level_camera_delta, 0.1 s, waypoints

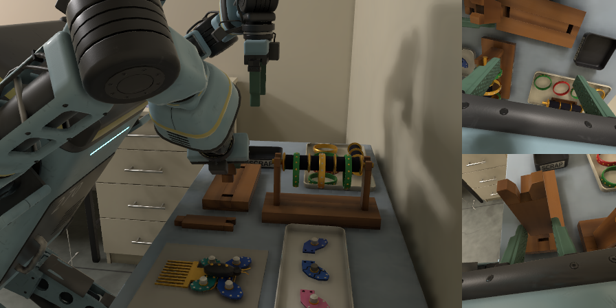R -17 324 887, 12 58 81, 99 -4 -12, 37. L 56 205 993, 0 100 0, 17 0 99, 110. Base. Camera 431, -1 33 95, 100 2 0

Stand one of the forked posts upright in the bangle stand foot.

R497523503502503504489 L500500499 B500500500
